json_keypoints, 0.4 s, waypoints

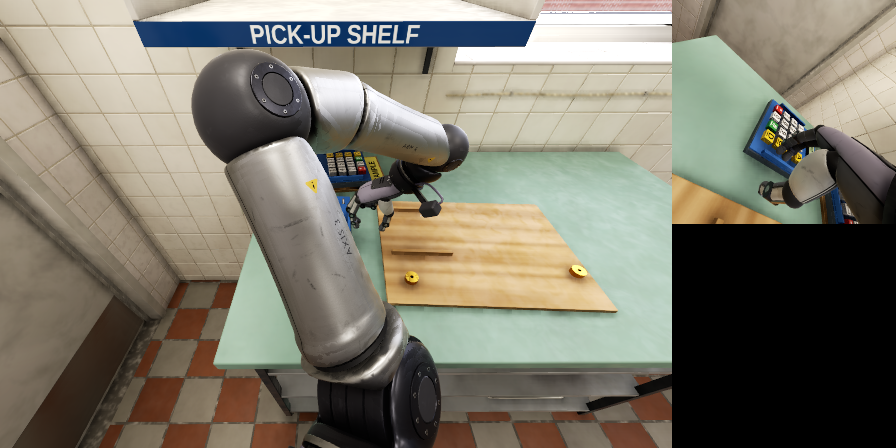R 168 -452 84, -1 -1 -100, 99 10 -1, 38, tips 13 14 105, 20 65 105, 6 65 105, -9 34 55. Base. Head -67 45. Camera 82 -77 458, 28 -65 -70, -92 -39 0
{"arm": {"points": [169.3, -451.7, 203.6, 139.1, -455.4, 84.0, 196.7, -449.3, 83.3], "thumb": [12.5, 14.2, 104.6], "index": [19.5, 64.5, 105.4], "middle": [5.8, 65.0, 105.2], "ring": [-8.7, 33.7, 55.0]}, "base": [0.0, 0.0, 0.000], "head": [-1.168, 0.778]}

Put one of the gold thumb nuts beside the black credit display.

{"arm": {"points": [65.3, -406.5, 187.3, 36.1, -408.5, 67.4, 94.2, -404.4, 67.3], "thumb": [12.7, 14.4, 104.6], "index": [19.5, 64.6, 105.4], "ring": [-8.7, 33.7, 55.1]}, "base": [-0.1, 0.1, 0.000]}
